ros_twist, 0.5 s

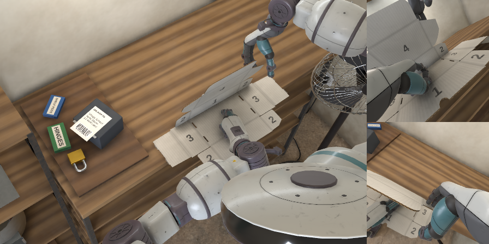R 511 -564 1038, -50 18 -85, 85 -8 -52, 74, tips 21 10 153, 30 103 155, 6 106 154. L 471 -400 843, 34 -13 -93, -87 33 -37, 0, tips 44 -96 117, 40 -138 149, 7 -50 80. Base. Camera 26 310 2158, 37 -40 -84, -68 -74 5

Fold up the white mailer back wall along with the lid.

right_twist: {linear: {x: -0.139, y: 0.013, z: -0.099}, angular: {x: 0.00, y: 0.00, z: 0.00}}
right_gripper: {position: 0.074}
right_thumb: {thumb_x: 0.000, thumb_y: 0.000, thumb_z: 0.000}
right_index: {index_x: 0.000, index_y: 0.003, index_z: 0.000}
right_middle: {middle_x: 0.000, middle_y: 0.000, middle_z: 0.000}
left_twist: {linear: {x: 0.000, y: 0.000, z: 0.000}, angular: {x: 0.00, y: 0.00, z: 0.00}}
left_gripper: {position: 0.000}
left_thumb: {thumb_x: 0.000, thumb_y: 0.000, thumb_z: 0.000}
left_index: {index_x: -0.001, index_y: 0.003, index_z: 0.002}
left_middle: {middle_x: 0.000, middle_y: 0.000, middle_z: 0.000}
cmd_vel: {linear: {x: 0.000, y: 0.000}, angular: {z: 0.000}}
